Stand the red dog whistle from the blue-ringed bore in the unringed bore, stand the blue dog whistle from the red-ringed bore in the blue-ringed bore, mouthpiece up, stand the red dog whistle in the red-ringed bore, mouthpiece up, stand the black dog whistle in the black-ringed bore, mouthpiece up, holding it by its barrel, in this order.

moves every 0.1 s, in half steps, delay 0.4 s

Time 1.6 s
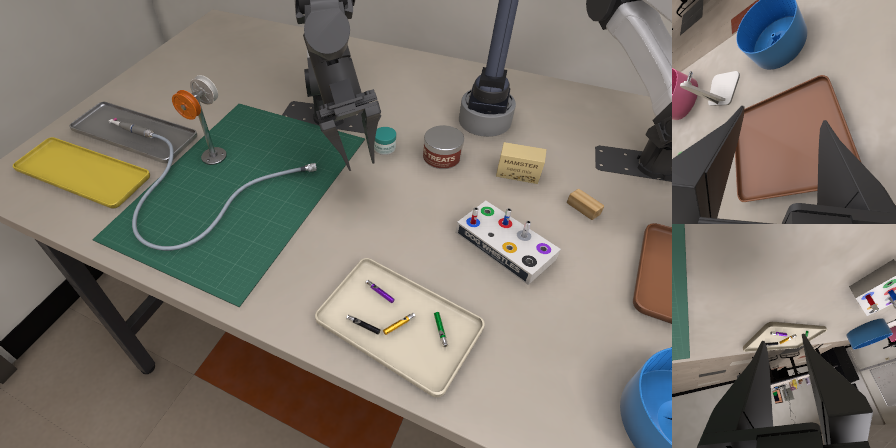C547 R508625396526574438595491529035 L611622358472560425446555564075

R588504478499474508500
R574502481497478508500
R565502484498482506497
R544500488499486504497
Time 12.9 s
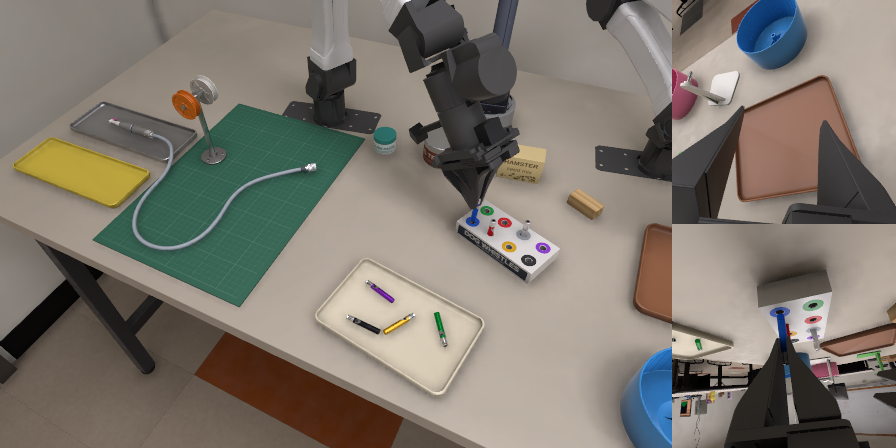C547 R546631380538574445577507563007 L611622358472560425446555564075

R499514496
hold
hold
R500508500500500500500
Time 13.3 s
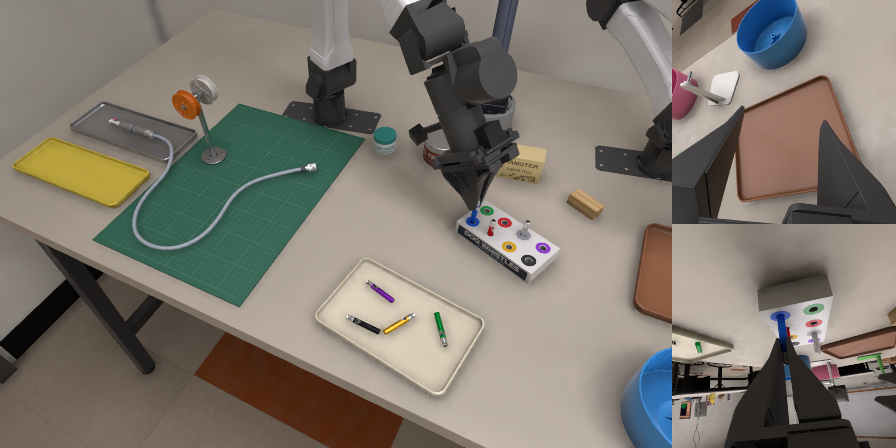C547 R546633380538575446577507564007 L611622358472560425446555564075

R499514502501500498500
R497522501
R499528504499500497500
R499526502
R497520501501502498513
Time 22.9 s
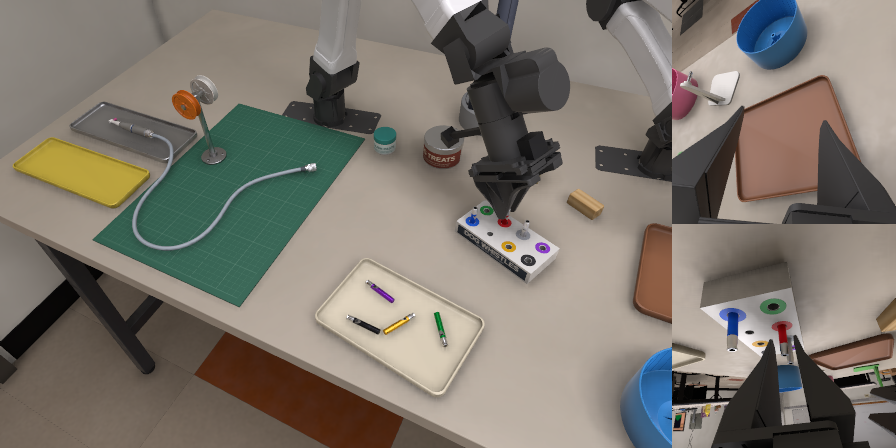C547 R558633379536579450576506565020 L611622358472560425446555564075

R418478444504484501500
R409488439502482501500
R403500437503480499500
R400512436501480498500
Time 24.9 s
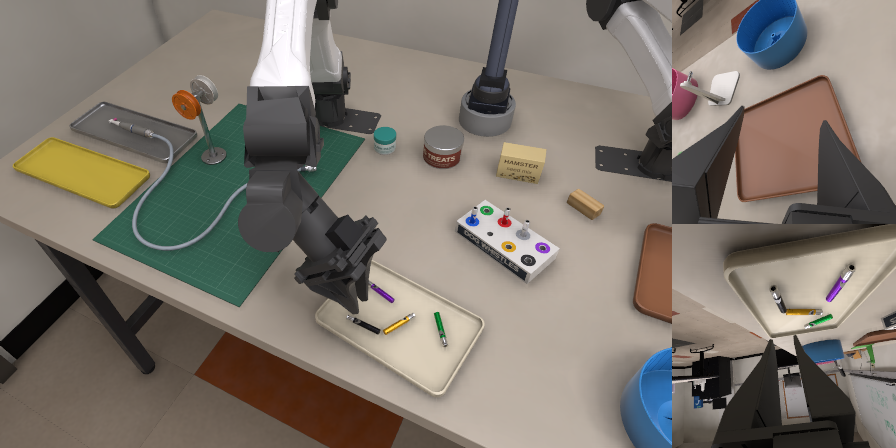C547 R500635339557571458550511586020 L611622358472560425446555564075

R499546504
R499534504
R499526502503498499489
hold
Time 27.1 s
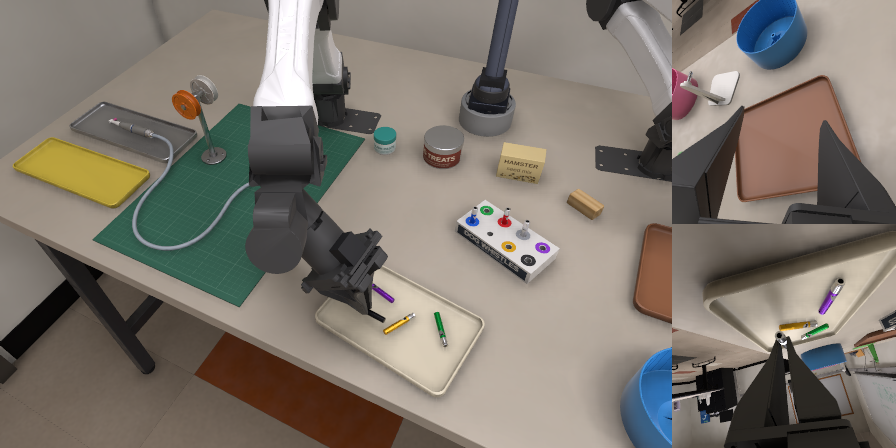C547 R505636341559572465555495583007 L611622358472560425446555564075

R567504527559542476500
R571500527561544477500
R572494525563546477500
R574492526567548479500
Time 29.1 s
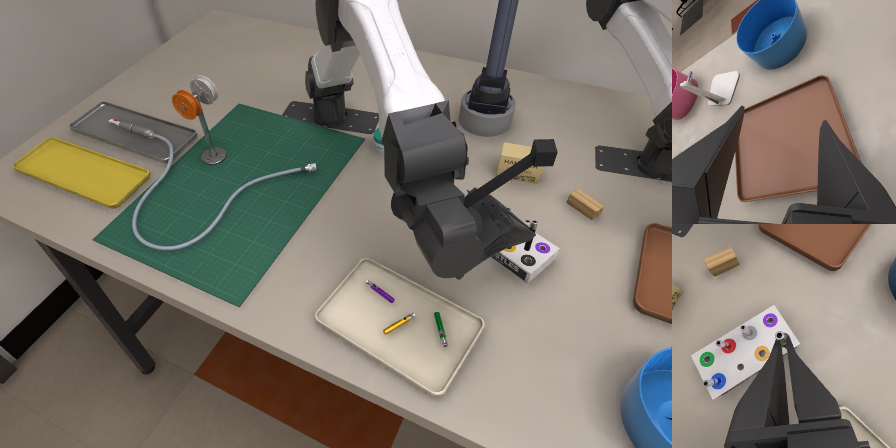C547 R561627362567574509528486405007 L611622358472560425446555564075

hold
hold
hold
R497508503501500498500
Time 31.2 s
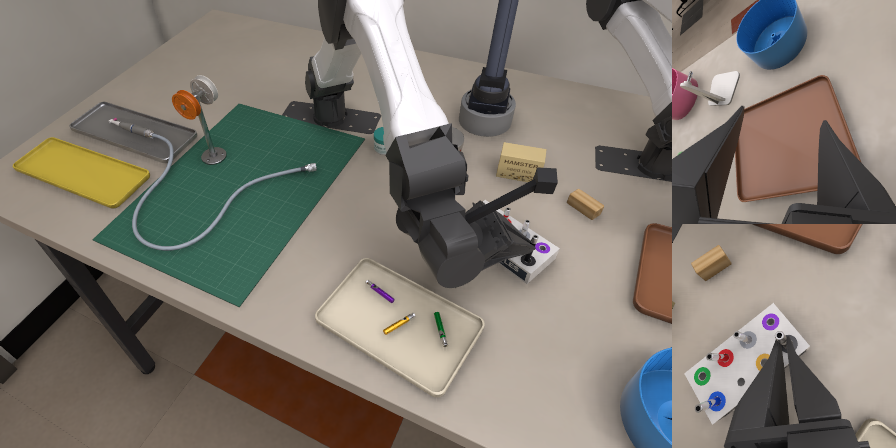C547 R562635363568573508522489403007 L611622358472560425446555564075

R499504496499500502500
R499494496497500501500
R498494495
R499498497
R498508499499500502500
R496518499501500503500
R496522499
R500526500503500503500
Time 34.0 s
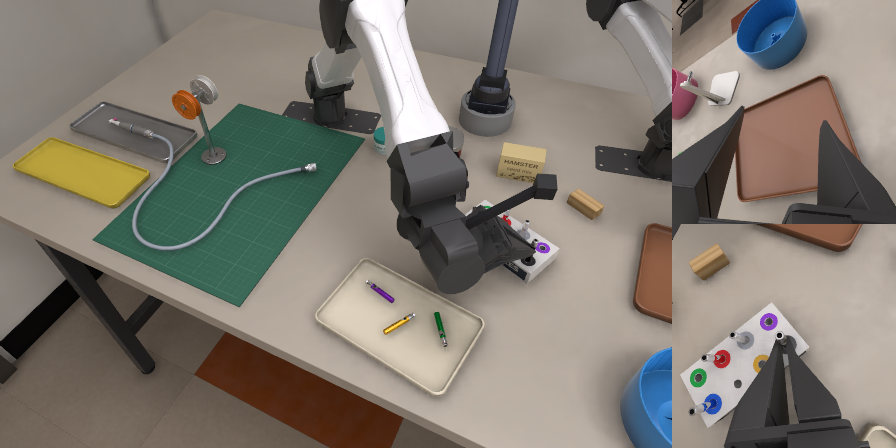C547 R562637363568573509523490403007 L611622358472560425446555564075

R495526502502500501513
R495520502502500501500
R496514501
hold
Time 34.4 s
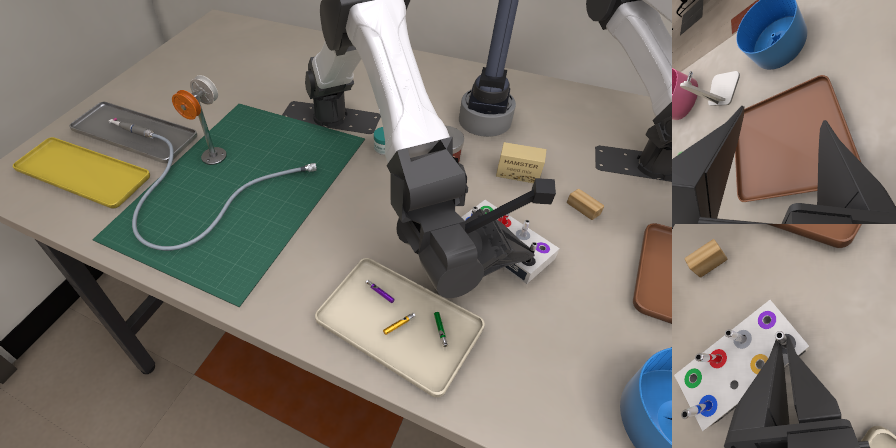C547 R562640363568573508523490403007 L611622358472560425446555564075

hold
R498490499500500500500
R501468498498500499500
R499446497
R497426497496500499514
R492416506
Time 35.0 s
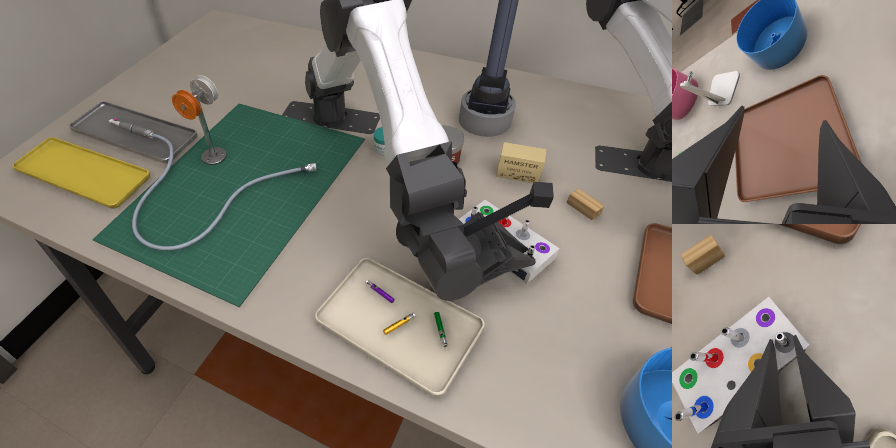C547 R562640363568573509523490403020 L611622358472560425446555564075

R483420518494500498522
R476432528
R473448535499500497521
R476464534
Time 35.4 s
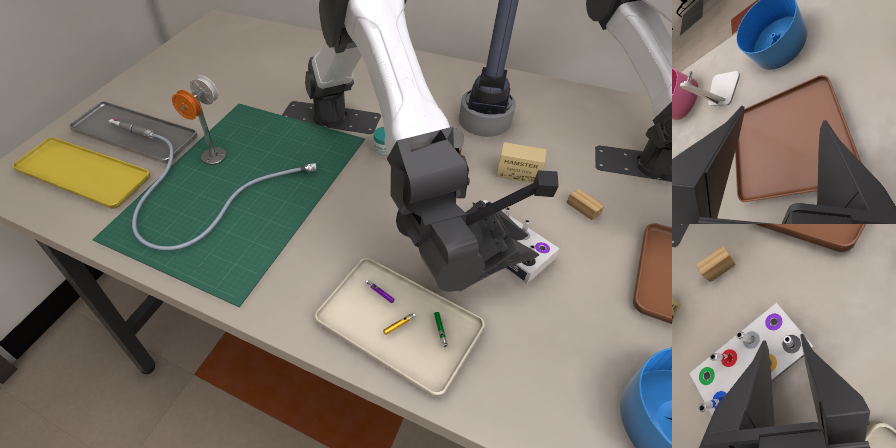C547 R561632364568573510523492403034 L611622358472560425446555564075

R482474528
R488482515498500499500
R493486508
hold
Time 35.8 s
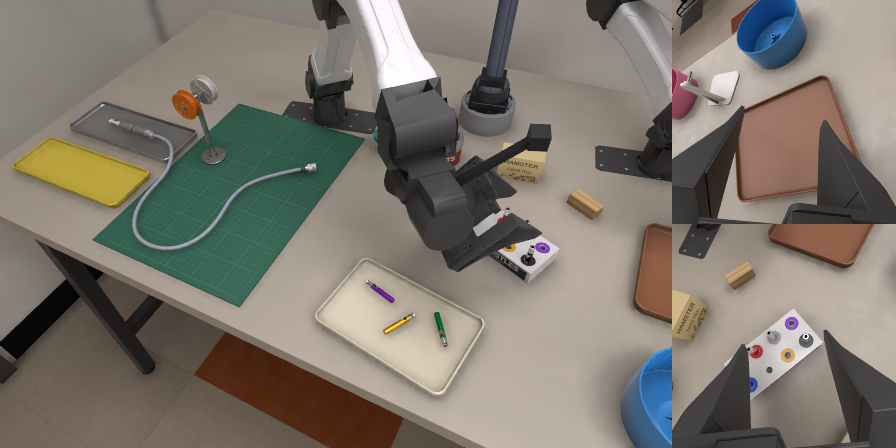C547 R557622370568573509523491403075 L611622358472560425446555564075

R497490503
hold
hold
hold
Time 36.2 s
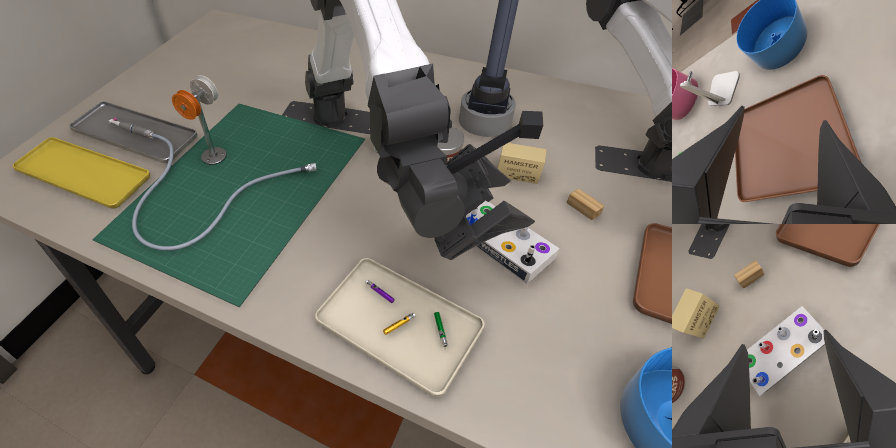C547 R556621371568573509522491403075 L611622358472560425446555564075

hold
hold
hold
hold
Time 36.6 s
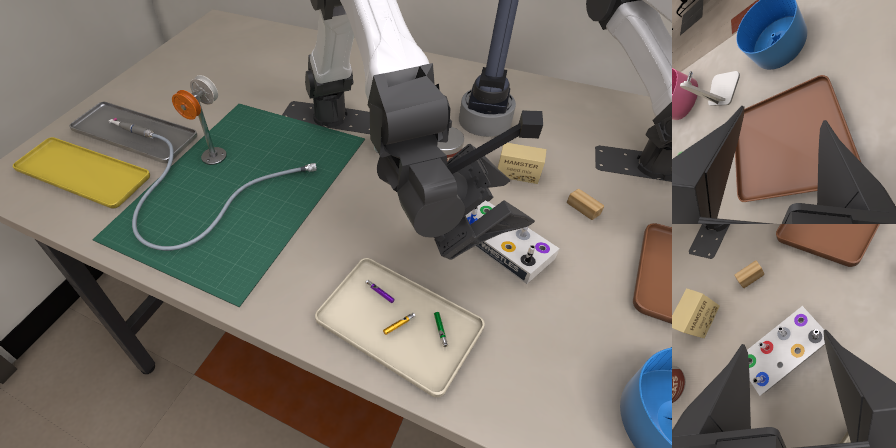C547 R556621371568573509522491403075 L611622358472560425446555564075

hold
hold
hold
hold
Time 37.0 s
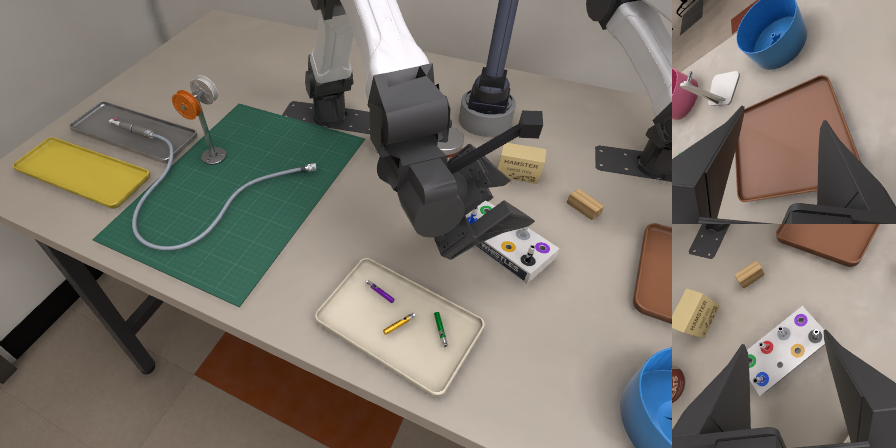C547 R556621371568573509522491403075 L611622358472560425446555564075

done
